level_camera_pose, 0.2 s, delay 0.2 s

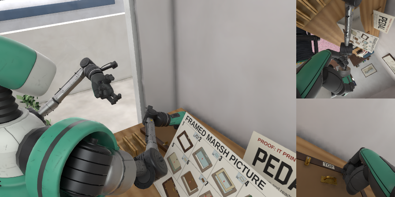R 138 680 970, 49 86 15, 82 -51 25, 0, tips 21 44 80, 18 48 125, 6 43 74, -10 40 66, -22 39 60. L -152 370 810, 49 -38 -79, -18 -93 33, 51, tips 15 -14 124, 24 -79 125, 6 -80 125, -10 -41 66, -22 -39 60. Base. Camera 714, -4 46 89, 100 8 0
R534670492549586515582449525000t500500500i500500500m500500500r500500500l500500500 L462592453549462421482407533051t500500500i500500500m500500500r500500500l500500500 B500500500

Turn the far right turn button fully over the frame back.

R535670490549586515582449525000i499500500l501500500 Li500499500r500500499
